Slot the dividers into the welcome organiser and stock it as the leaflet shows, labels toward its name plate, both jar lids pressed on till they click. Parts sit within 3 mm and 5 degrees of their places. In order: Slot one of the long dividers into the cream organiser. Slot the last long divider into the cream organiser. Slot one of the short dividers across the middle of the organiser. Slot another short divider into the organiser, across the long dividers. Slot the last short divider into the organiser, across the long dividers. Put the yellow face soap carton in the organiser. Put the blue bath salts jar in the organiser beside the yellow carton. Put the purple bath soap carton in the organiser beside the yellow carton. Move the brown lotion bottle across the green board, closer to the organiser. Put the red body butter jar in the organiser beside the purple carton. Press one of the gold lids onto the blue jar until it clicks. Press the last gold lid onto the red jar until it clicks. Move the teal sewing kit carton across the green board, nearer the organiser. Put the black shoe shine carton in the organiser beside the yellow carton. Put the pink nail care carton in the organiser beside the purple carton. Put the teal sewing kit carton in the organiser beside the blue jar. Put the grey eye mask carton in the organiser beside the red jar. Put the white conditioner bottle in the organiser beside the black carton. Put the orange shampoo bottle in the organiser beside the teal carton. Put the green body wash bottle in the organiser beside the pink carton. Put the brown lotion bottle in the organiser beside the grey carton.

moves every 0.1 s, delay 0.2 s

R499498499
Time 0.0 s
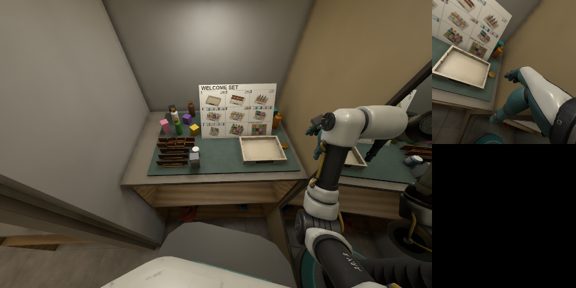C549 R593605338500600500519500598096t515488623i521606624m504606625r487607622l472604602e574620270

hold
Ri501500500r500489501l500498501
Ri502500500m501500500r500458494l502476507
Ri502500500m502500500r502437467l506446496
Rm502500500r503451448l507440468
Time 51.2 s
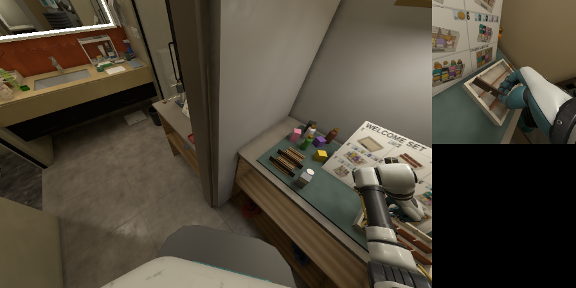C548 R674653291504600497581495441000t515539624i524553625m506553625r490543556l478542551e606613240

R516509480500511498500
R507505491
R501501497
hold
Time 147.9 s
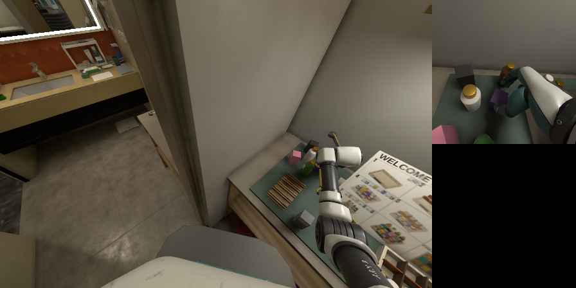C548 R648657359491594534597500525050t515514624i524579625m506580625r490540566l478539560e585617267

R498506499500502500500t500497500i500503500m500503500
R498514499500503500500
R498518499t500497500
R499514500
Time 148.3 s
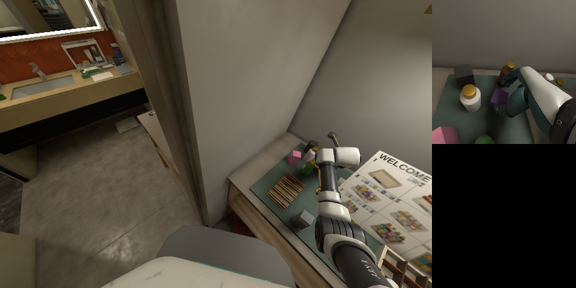C548 R648659359491594534597500523053t515513624i524581625m506581625r490540566l478539560e585617268

R500508499
hold
hold
hold
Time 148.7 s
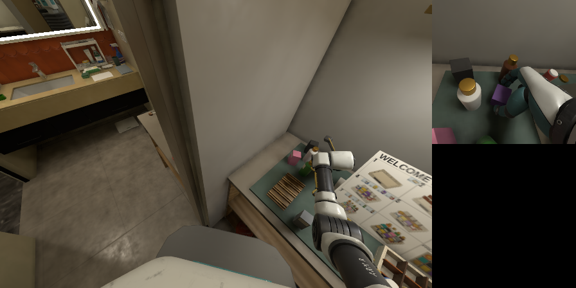C548 R648665359492594534597500522056t515511624i524582625m506582625r490540566l478539560e584617269

Rt500506500i500495500m500495500
hold
Ri500495500m500495500
Rt500504500i500495500m500495500
Rt500504500i500495500m500495500
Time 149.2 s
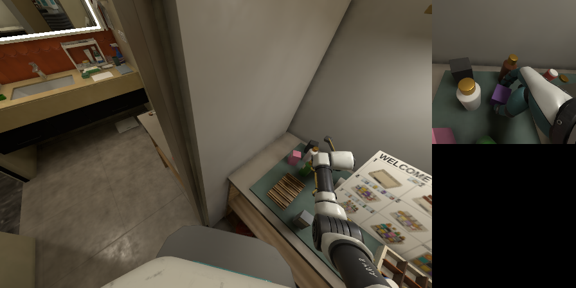C548 R648665359492594534597500522047t515516624i524578625m506578625r490540566l478539560e584617269

Rt500504500i500495500m500495500
Rt500499500i500498500m500499500
Rt501504499m500498499l501500499
Rt501509499i499497500m500496499r500500497l501500497
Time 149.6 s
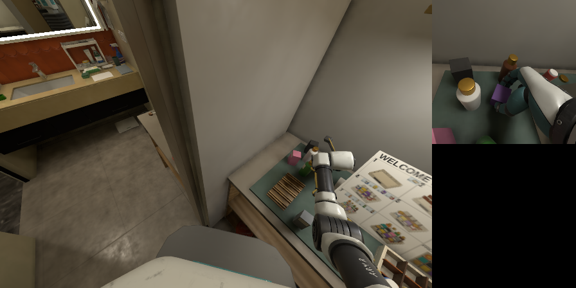C548 R648665359492594534597500522041t515518624i524574626m506574626r490540566l478539560e584617269

Ri499497499
Rt500509499i500495499m500495499r500500497l501500497
Rt500509499r500500497l501500498
Rl500500498
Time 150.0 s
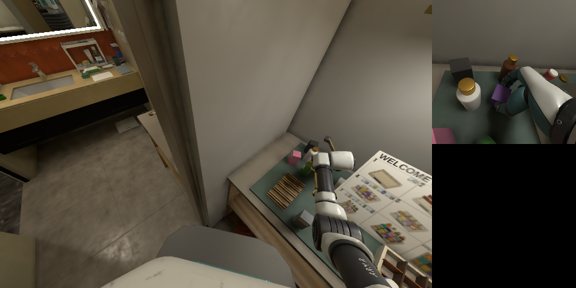C548 R648665359492594534597500522039t515519624i523573626m506574625r490540564l479539557e584617269

Rr500500497l500500498
hold
Rr500501497l500501498
R499494499
R499487499
R497476499500501500500r500501498l500501498
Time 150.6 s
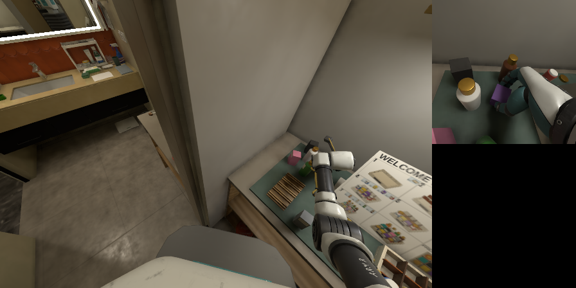C548 R648665359492594534597500522039t515519624i524573625m507573625r490540559l479540554e584617269

R495466498501502500500
R490458496501506500500
R483452494501510501500r499502499
R475449493501515502500
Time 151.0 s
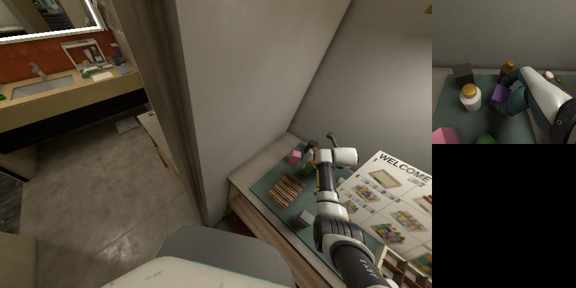C548 R647656359493593535598500520039t515519624i524573625m507573625r490541556l478541551e584618267

R469448491501518502500
R465452491500520502500
R463457491498521502500
R465463492498521501500
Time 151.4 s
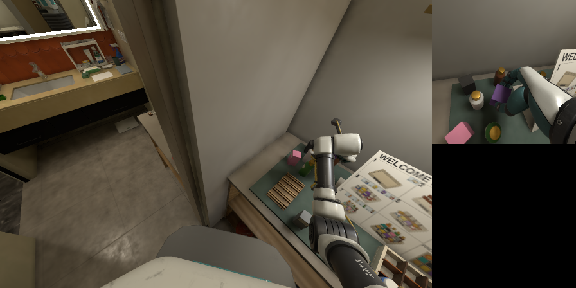C548 R639639356497593537600502503039t515519624i524573625m507573625r490543556l478541551e581619269

R470472493498517501500
R479483495498512501500
R489491498
R496496499
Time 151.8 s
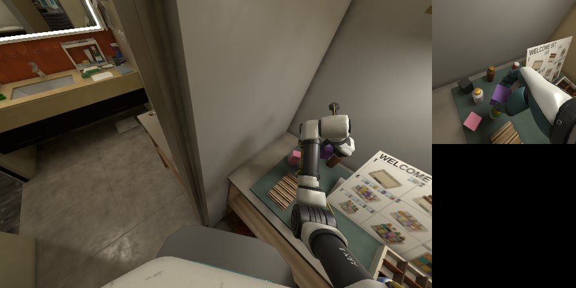C548 R627625353506593536597503476039t515519624i524573625m507573625r490543556l478541551e571617277

hold
Rt502509498i499495499
B500500499
B498501492
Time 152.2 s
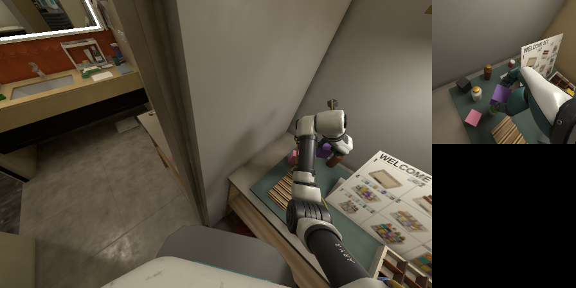C548 R625623352507594534596504471039t515519624i524573625m507573625r490543556l478541551e568616279

B495503479
B491505464
B488507452
B486509440
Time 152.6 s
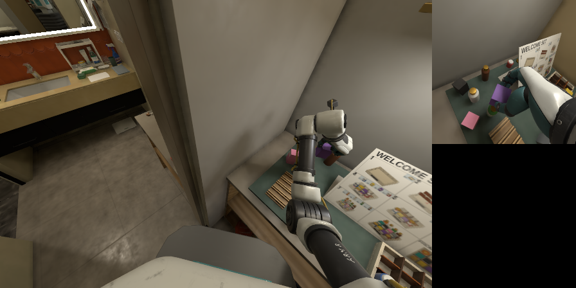C549 R625623352507594534596504471039t516519624i524573625m507573625r490543556l478541551e568616278

B484511432
B483511428
B482511426
Rt500509499 B484511431
